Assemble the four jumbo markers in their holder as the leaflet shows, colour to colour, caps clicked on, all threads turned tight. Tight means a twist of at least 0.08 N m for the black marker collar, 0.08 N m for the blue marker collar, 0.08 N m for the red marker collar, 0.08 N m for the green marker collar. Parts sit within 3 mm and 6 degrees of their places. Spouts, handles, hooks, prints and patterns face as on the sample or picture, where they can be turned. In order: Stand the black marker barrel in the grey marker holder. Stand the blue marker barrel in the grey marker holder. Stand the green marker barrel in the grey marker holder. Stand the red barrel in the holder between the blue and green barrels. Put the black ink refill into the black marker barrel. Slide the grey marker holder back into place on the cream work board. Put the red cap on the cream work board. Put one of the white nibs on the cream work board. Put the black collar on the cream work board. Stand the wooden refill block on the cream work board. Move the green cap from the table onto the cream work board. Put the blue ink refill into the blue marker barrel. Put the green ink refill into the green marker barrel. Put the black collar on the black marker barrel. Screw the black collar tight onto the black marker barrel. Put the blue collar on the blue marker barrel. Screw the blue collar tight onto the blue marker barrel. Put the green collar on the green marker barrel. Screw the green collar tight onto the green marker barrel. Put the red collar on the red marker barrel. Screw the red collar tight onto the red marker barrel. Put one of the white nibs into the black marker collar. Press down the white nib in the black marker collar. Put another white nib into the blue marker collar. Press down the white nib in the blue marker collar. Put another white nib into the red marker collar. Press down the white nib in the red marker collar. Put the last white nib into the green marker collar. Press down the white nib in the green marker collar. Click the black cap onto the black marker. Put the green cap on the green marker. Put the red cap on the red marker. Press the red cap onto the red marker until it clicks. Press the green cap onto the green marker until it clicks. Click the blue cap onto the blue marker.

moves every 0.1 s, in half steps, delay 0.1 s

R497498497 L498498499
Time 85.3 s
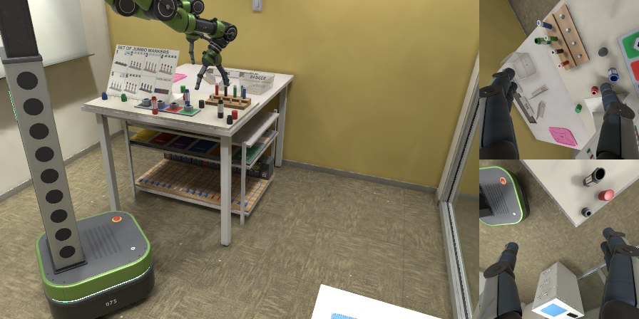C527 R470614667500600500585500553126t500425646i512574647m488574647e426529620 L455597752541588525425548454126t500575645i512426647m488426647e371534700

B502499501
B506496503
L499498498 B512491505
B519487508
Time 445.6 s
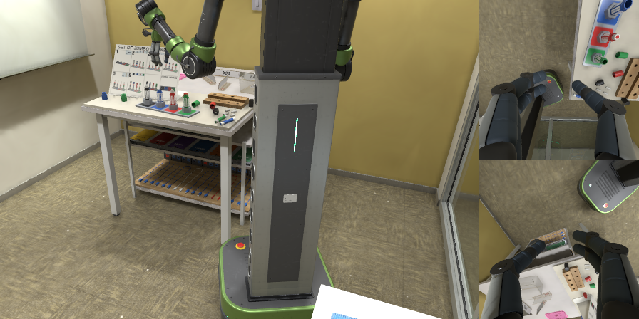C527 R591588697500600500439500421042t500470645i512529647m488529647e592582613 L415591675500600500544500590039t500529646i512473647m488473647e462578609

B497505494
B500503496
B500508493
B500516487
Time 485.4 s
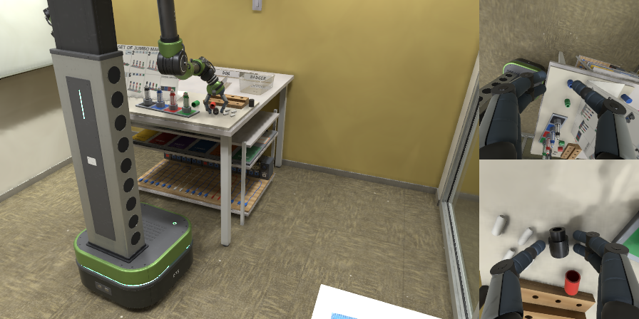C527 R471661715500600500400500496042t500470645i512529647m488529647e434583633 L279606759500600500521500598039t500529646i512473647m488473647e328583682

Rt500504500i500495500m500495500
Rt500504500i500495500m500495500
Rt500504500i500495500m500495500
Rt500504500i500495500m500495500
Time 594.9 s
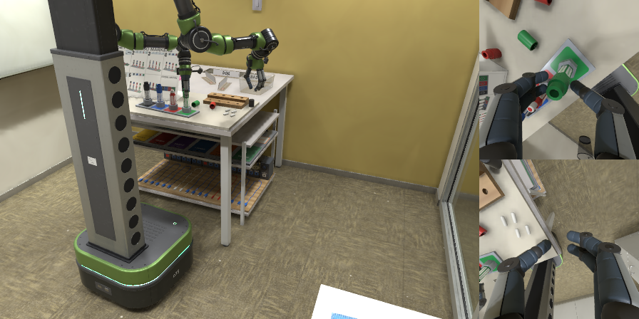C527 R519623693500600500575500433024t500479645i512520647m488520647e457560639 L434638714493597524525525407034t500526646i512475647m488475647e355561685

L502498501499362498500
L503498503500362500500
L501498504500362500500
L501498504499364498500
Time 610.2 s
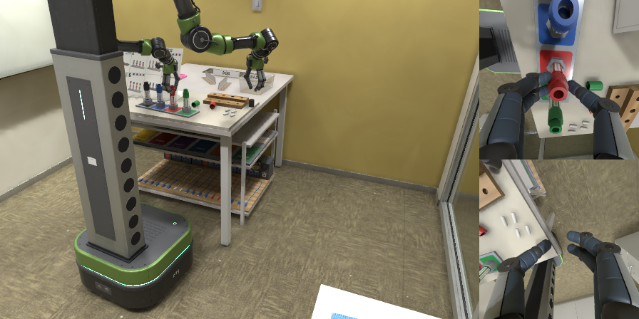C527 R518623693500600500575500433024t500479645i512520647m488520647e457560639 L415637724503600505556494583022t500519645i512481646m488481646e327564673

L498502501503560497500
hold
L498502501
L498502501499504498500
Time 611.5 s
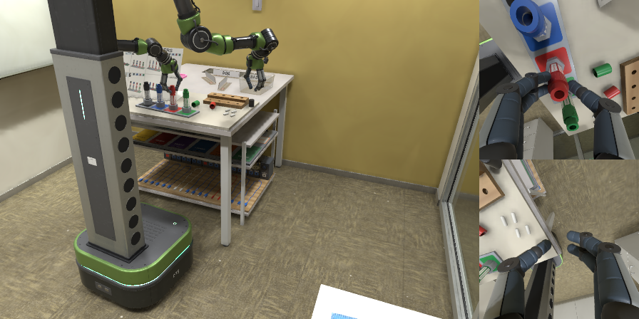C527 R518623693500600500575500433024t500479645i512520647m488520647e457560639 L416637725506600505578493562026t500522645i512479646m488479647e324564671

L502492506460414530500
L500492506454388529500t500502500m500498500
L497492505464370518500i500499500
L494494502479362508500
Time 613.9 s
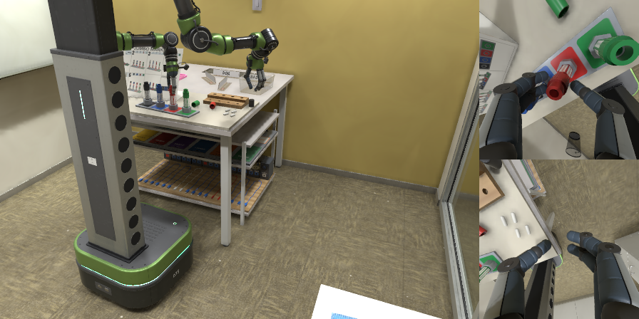C527 R519623693500600500575500433024t500479645i512520647m488520647e457560639 L416636724490597523539525412034t500526645i512475647m488475647e343564681

L501498502499360498500
L501498504499360498500
L499498504499360498500
L499498504499364498500
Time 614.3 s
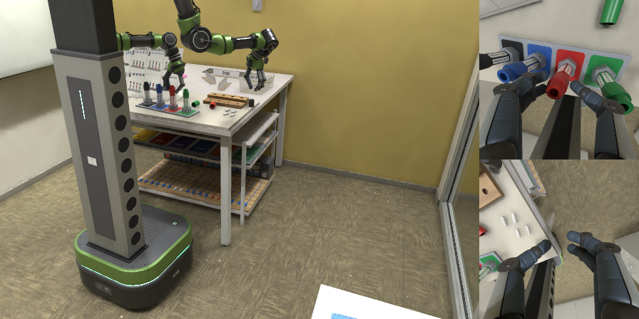C527 R519623693500600500575500433024t500479645i512520647m488520647e457560639 L416636724477597509591525466034t500526645i512475647m488475647e341564680

L501498504501382498500
L501500502501406498500
L500500500502440499500
hold
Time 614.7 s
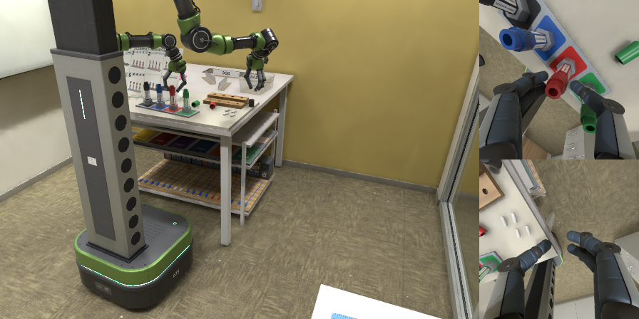C527 R519623693500600500575500433024t500479645i512520647m488520647e457560639 L416636725477597493593524528034t500526645i512475647m488475647e340564679

L498498499500488500500
hold
hold
hold
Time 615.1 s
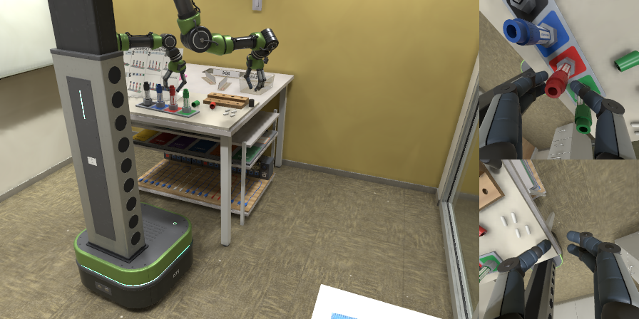C527 R519623693500600500575500433024t500479645i512520647m488520647e457560639 L416636725477597491590524536034t500526645i512475647m488475647e340564679

hold
Lt500496500i500504500m500505500
L498500499500502500500t500495500i500505500m500506500
Li500505500
L498500499500502500500t500495500i500505500m500506500
L498498499500502500500t500500501i500501500m500506500
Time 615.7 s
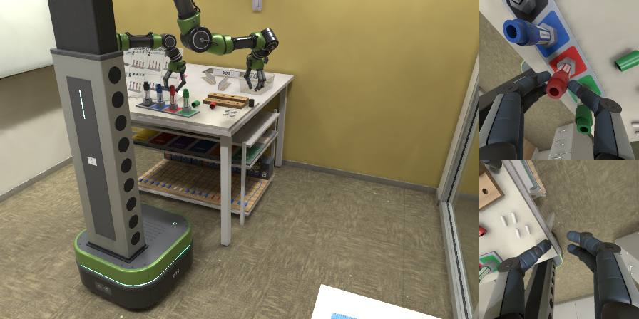C527 R519623693500600500575500433024t500479645i512520647m488520647e457560639 L416636725477597491590524535026t500522645i512479647m488479647e340564679

L498498499500506500500t500497499i500502499m500503499
L498500499500526500500t500493497i500505498m500505498
L499500496500550500500t500490496i500507498m500506497
L498500494500584500500t500493498i500505499m500505498
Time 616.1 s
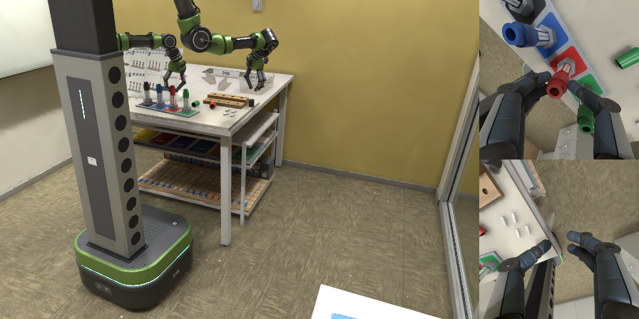C527 R519623693500600500575500433024t500479645i512520647m488520647e457560639 L416636725476597493593525528023t500521645i512480646m488481647e340564679

L498500492500612500500t500493498i500506498m500507498
L498500492499630498500i500507498
L496500493499636498500
L496498493499638498500t500491497m500508497
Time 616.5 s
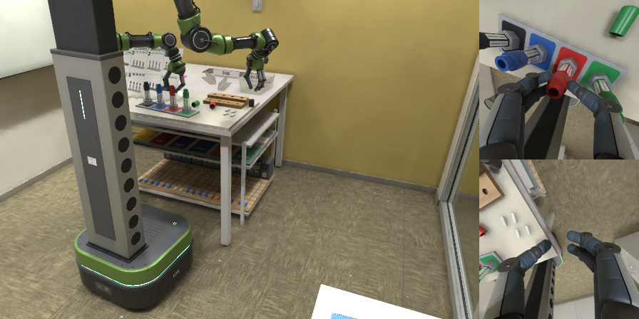C527 R519623694500600500575500433024t500479645i512520647m488520647e457560639 L416637724476597508592525470023t500520645i512480646m488481647e340564680

L495498495500640500500t500490497i500508498m500509497
L495500495498640501500
L495500495498640501500
L493500498498640501500
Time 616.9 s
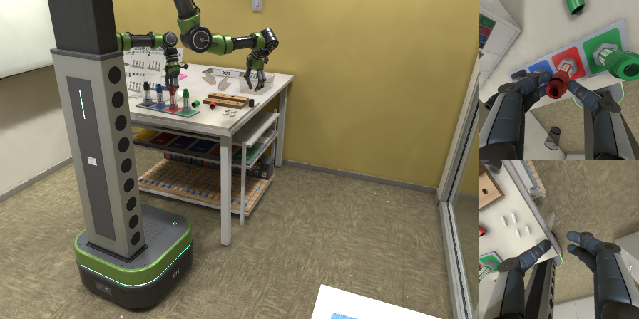C527 R519623693500600500575500433024t500479645i512520647m488520647e457560639 L415637724489597522543525413022t500520645i512481647m488481647e341564681

L491500498498640501500
L492500500498638501500
L492500500498638501500
L492500502500638500500
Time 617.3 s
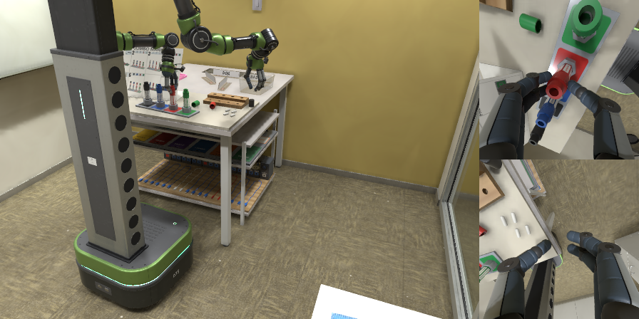C527 R519623693500600500575500433024t500479645i512520647m488520647e457560639 L415637724508597523469525408022t500520645i512481647m488481647e343564682

L492500502500640500500
L495500504500640500500
L495500504500640500500
L497500505501638502500
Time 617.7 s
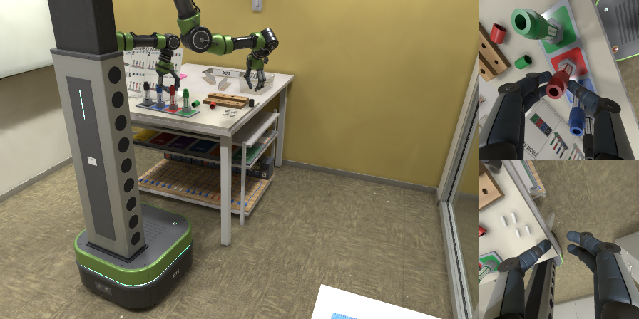C527 R519623693500600500575500433024t500479645i512520647m488520647e457560639 L414637724523597511413525458022t500520645i512481647m488481647e344564682

L497500505501640502500
L499500504501640502500
L499500504500640500500
L501500504500640500500
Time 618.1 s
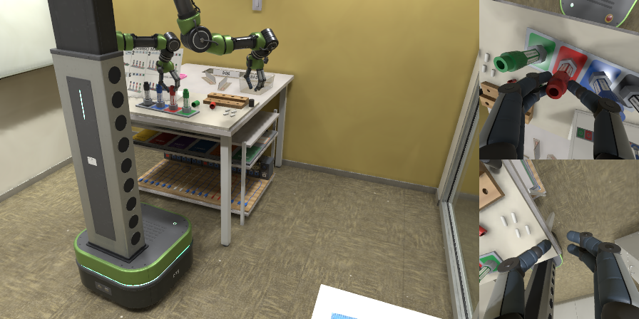C527 R518623694500600500575500433024t500479645i512520647m488520647e457560639 L415637725523597491408525532022t500520645i512481647m488481647e344564682

L501500504502640499500
L503500503502640499500
L502500501502638499500
L504500501502638499500
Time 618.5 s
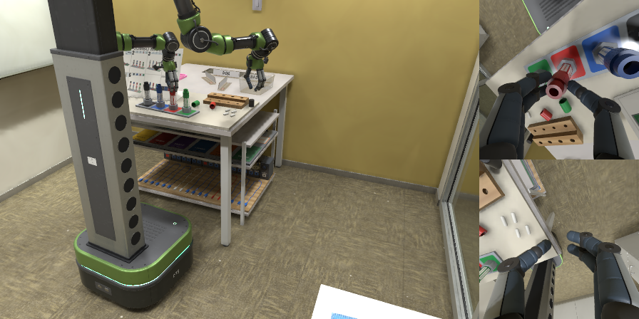C527 R518623694500600500575500433024t500479645i512520647m488520647e457560639 L415637725510597477459525588022t500520645i512481647m488481647e343564681

L504500499500638500500
L504500499500640500500
L504500499499636498500
L504500499501618498500
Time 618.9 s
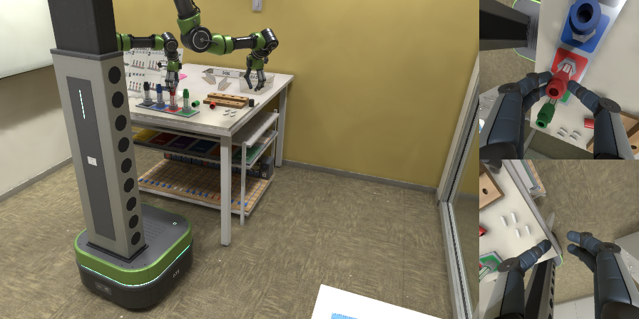C527 R518623694500600500575500433024t500479645i512520647m488520647e457560639 L416637725491597476533525591022t500520645i512481647m488481647e341564680

L502500499501594498500
L499500498501560498500
hold
hold
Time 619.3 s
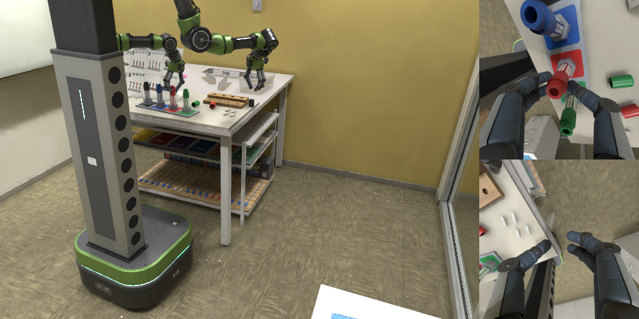C527 R518623693500600500575500433024t500479645i512520647m488520647e457560639 L416637725481597484573524564022t500520645i512481647m488481647e340564679

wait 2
L498500501500500500500
Lt500495499i500504499m500505499
L498500499t500501500i500501500m500501500
L498500499500496500500t500502500i500498500m500498500
L498500499500494500500t500503500i500497500m500497500
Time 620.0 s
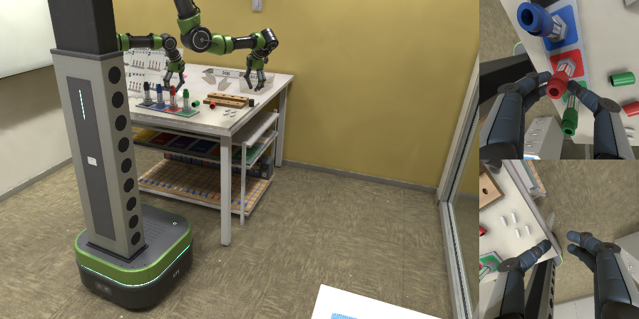C527 R518623693500600500575500433024t500479645i512520647m488520647e457560639 L416637725481597485575524562024t500521645i512480647m488480647e340564679

L498500501500482500500t500503500i500496500m500496500
L496500501500462500500t500503500
L494498502500432500500i500497500m500497500
L492498500500400500500
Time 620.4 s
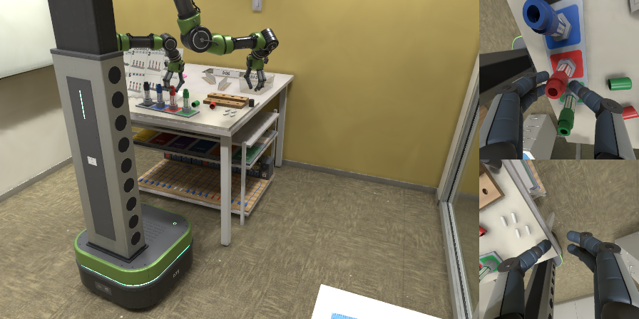C527 R519623694500600500575500433024t500479645i512520647m488520647e457560639 L416637725483597482566524571031t500524645i512476647m488477647e340564679

L492498500500378500500
L492498500502366499500t500501501
L492498502502362499500
L494498500502362499500
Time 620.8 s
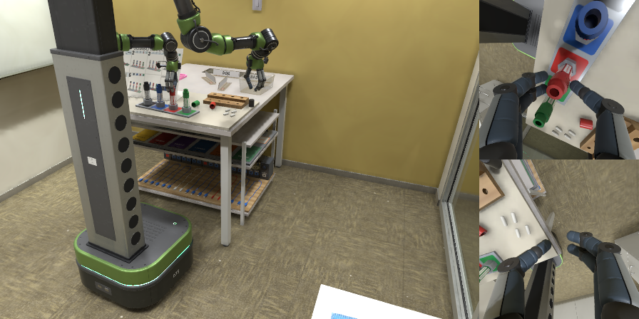C527 R518623693500600500575500433024t500479645i512520647m488520647e457560639 L415637725498597475507525597033t500526645i512475647m488475647e340564680

L494500500500362500500
L493500498501362502500
L493500496501360502500
L495498495501360502500
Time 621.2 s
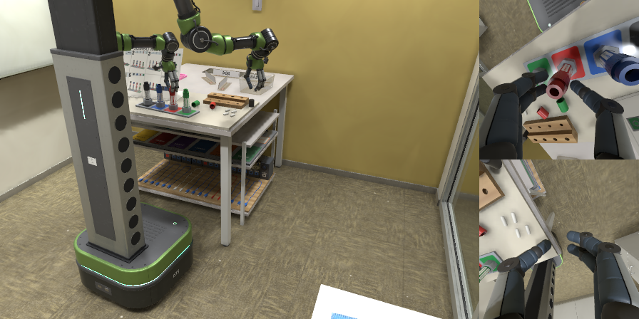C527 R519623693500600500575500433024t500479645i512520647m488520647e457560639 L415637725516597481437525573034t500526646i512475647m488475647e342564680

L494498493501360502500
L496498495500362500500
L496498495500362500500
L498500494500362500500
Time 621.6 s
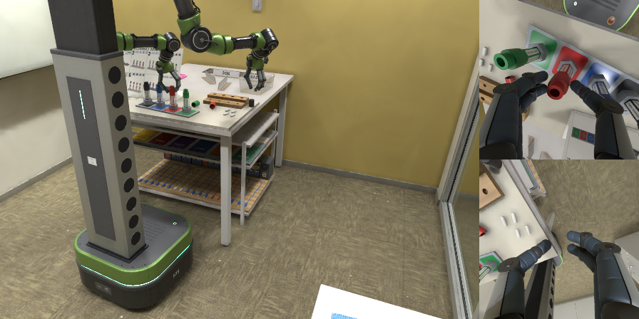C527 R519623693500600500575500433024t500479645i512520647m488520647e457560639 L415637724525597498403525506034t500526646i512475647m488475647e344564682

L498500494498362501500
L498500494498362501500
L500498494498362501500
L501498496498360501500
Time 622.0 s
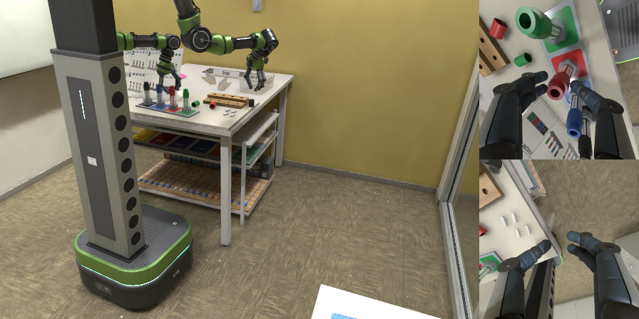C527 R519623693500600500575500433024t500479645i512520647m488520647e457560639 L415637724519597516427525436034t500526646i512475647m488475647e344564682

L501498496498360501500
L501500498500360500500
L503500497500362500500
L504498499500362500500
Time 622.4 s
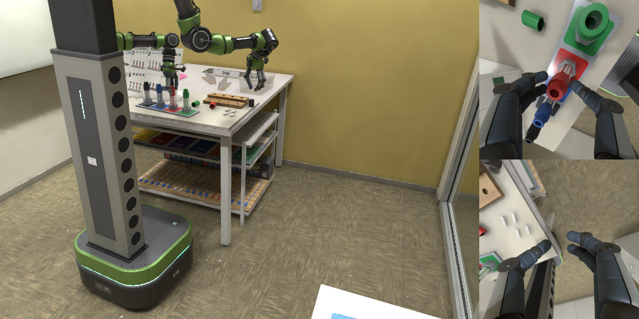C527 R519623693500600500575500433024t500479645i512520647m488520647e457560639 L415637724502597525494525403034t500526646i512475647m488475647e343564682

L504498499499362498500
L502498501499360498500
L501500502499360498500
L501500504499360498500
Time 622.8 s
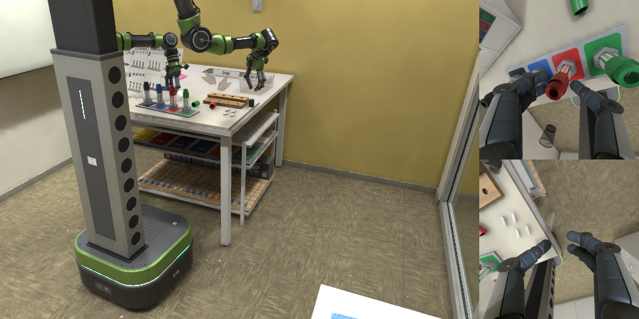C527 R519623693500600500575500433024t500479645i512520647m488520647e457560639 L416637724483597519564525428034t500526646i512475647m488475647e342564681

L501498504499362498500
L501498504499362498500
L501498504499374498500
L499498502501392498500
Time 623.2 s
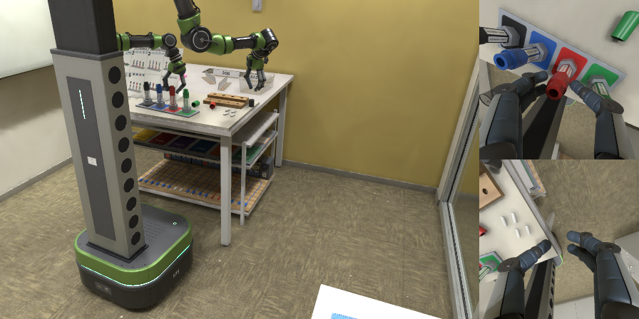C527 R519623693500600500575500433024t500479645i512520647m488520647e457560639 L416637725475597501597525494034t500526646i512475647m488475647e340564680

L499498502501422498500
hold
hold
L499500498500494500500
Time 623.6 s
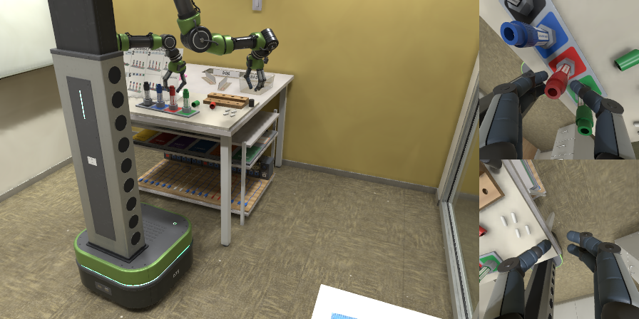C527 R519623693500600500575500433024t500479645i512520647m488520647e457560639 L416637725478597491591524535034t500526646i512475647m488475647e340564679

hold
hold
hold
Lt500494500i500505500m500505500
L496498499500502500500m500506500
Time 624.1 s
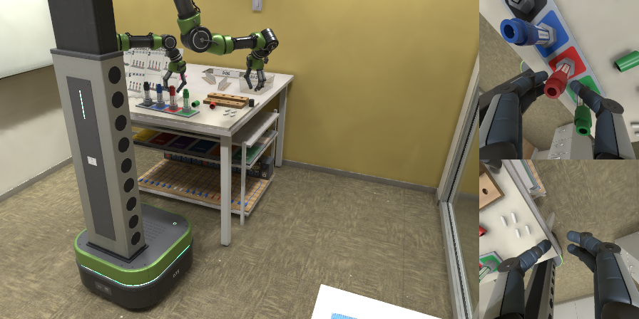C527 R519623693500600500575500433024t500479645i512520647m488520647e457560639 L416637725478597491590524536034t500526646i512475647m488475647e340564679

Lt500493500i500506500
L498500499500502500500t500493500i500506500m500506500
L498500499500502500500t500497499i500501499m500502499
L498500499500506500500t500494497i500504498m500505498
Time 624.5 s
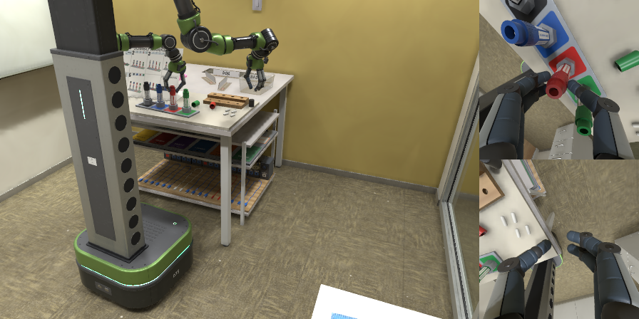C527 R519623693500600500575500433024t500479645i512520647m488520647e457560639 L416637725477597491590524535024t500521647i512479647m488479647e340564679

L497500497500526500500t500490496i500507497m500509497
L499500496500552500500t500488495i500510497m500510496
L498498494500584500500m500510497
L498498492500612500500
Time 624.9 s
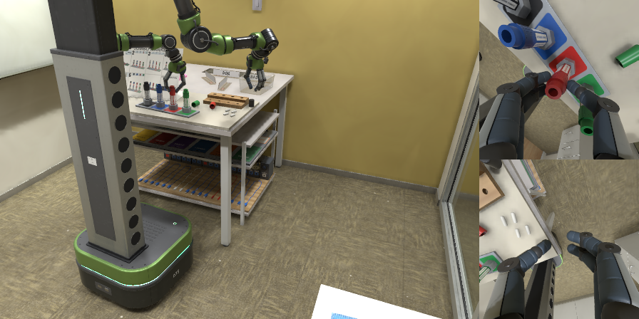C527 R519623694500600499575500433024t500479645i512520647m488520647e457560639 L416637725476597494594524524023t500519645i512479646m488480647e340564679

L498498492500628500500
L498498492499636498500
L496498493499638498500
L494498493498640499500
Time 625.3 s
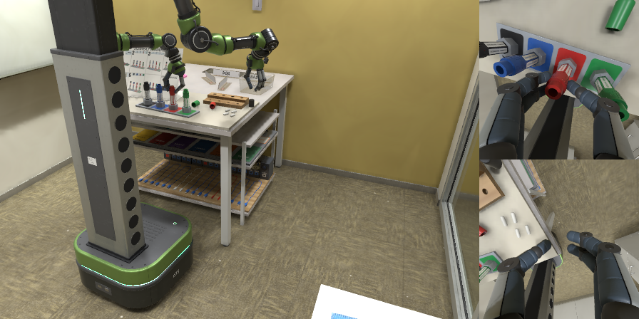C527 R519623693500600500575500433024t500479645i512520647m488520647e457560639 L416637724477597510589525461022t500519645i512480646m488480647e340564680

L494500493498640501500
L493500496498640501500
L493500496500640500500
L491500498500640500500
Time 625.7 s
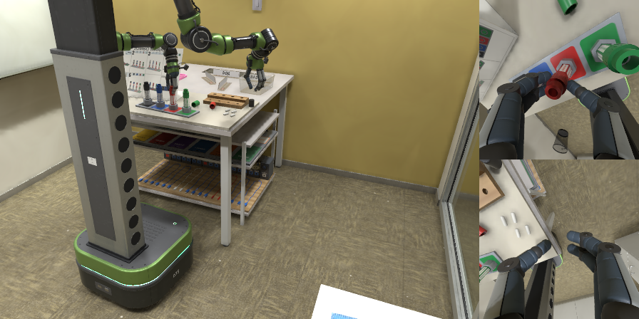C527 R519623693500600500575500433024t500479645i512520647m488520647e457560639 L415637723491597523534525409022t500519645i512480646m488480647e342564681

L491500498500638500500
L492498500498638501500
L492498502498638501500
L493498504500640500500
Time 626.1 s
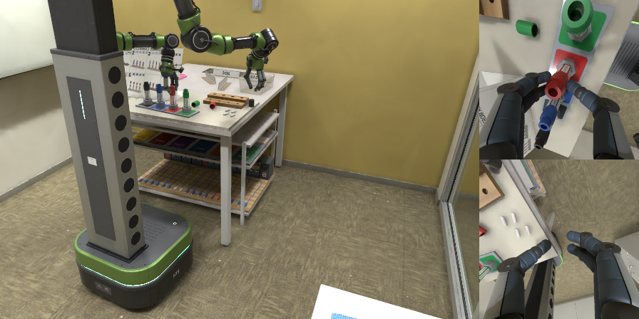C527 R519623693500600500575500433024t500479645i512520647m488520647e457560639 L415637723511597523460525412022t500519645i512480646m488480647e343564682

L493500504500640500500
L495500504501640502500
L495500505501638502500
L497500505501640502500
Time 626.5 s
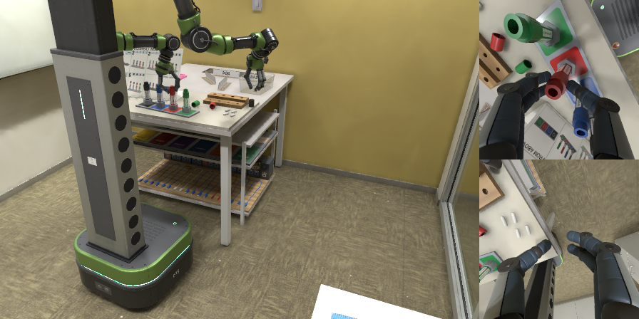C527 R519623693500600500575500433024t500479645i512520647m488520647e457560639 L414637724524597508409525466022t500519645i512480646m488480647e344564682

L497500505500640500500
L499500504500640500500
L499500504502640499500
L501498504502640499500
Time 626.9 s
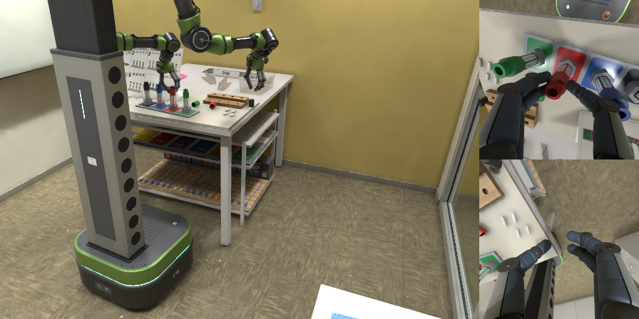C527 R518623694500600500575500433024t500479645i512520647m488520647e457560639 L414638725522597489412525541022t500519645i512480646m488480647e344564681

L503498503502640499500
L504500501502638499500
L504500501502638499500
L504500499502638499500
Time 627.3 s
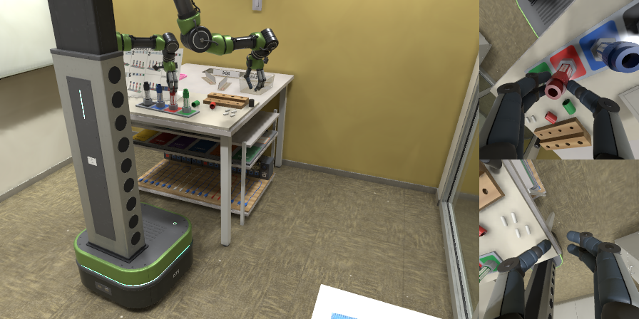C527 R518623694500600500575500433024t500479645i512520647m488520647e457560639 L415638725508597477468525591022t500519645i512480646m488480647e342564680

L504500499500640500500
L504500499500636500500
L504500499501618498500t500490497m500510496
L501500498501594498500
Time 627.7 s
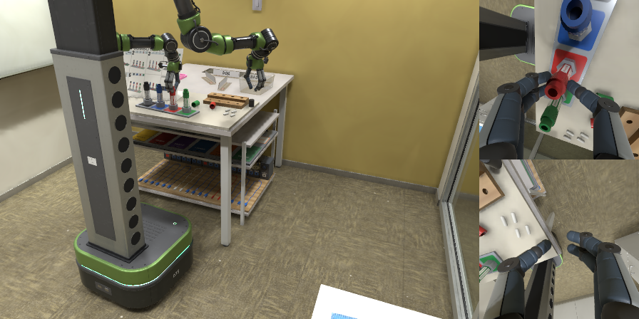C527 R519623694500600500575500433024t500479645i512520647m488520647e457560639 L416638725489597478542525587022t500519645i512480646m488480647e341564680

L499498498501560498500
hold
hold
hold
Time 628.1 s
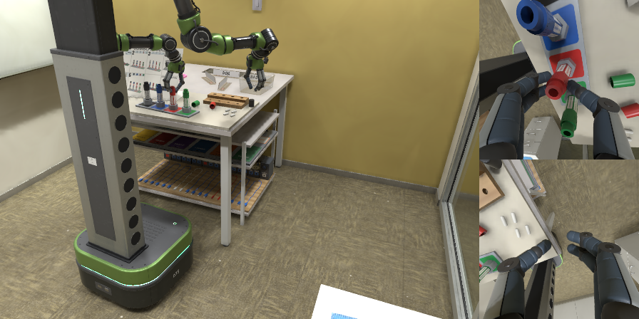C527 R518623693500600500575500433024t500479645i512520647m488520647e457560639 L416638725482597485574524563022t500519645i512480646m488480646e340564679

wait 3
L498500499
hold
L497500497
hold
hold
Lt500495499i500504499m500505499
L498500499500498500500t500499500i500501500m500501500
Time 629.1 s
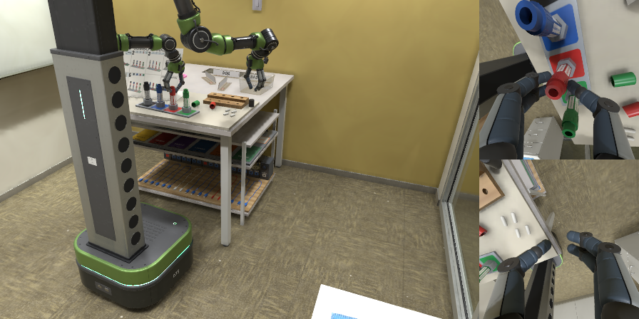C527 R519623694500600500575500433024t500479645i512520647m488520647e457560639 L416638725482597485575524562022t500519645i512480646m488480646e340564679

L498500499500496500500t500502500i500498500m500498500
L496500499500490500500t500503500i500497500m500497500
L496498501498472501500t500504500i500496500m500496500
L494498502498448501500
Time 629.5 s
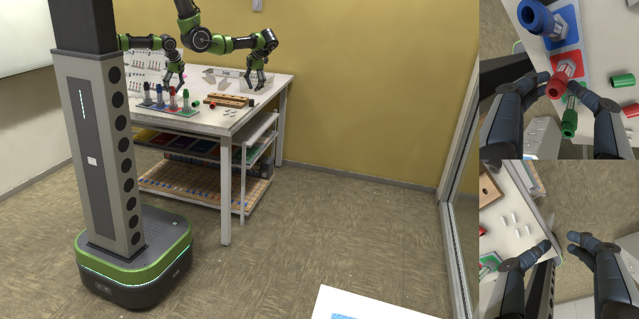C527 R519623693500600500575500433024t500479645i512520647m488520647e457560639 L416638725482597484573524565027t500522646i512478647m488478647e340564679

L494496502500416500500
L492498502500388500500t500502500
L492498500502372499500
L492498502502364499500
